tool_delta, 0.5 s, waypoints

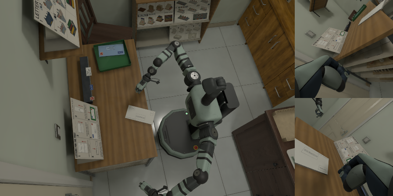R 50 1632 698, -23 94 -27, -61 -35 -71, 0, tips 18 37 67, 14 40 105, 5 36 62, -8 33 55. L 92 1705 35, -19 97 14, 76 24 -61, 0, tips 20 -39 69, 14 -42 105, 5 -36 64, -8 -33 58. Base. Camera 2589, 6 93 37, 100 -7 0

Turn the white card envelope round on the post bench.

R514535556500509476500t500500501i500500500m500500501r500500500 L567455493501500500500t498502498i500501500m500500499r500500497 B500500500
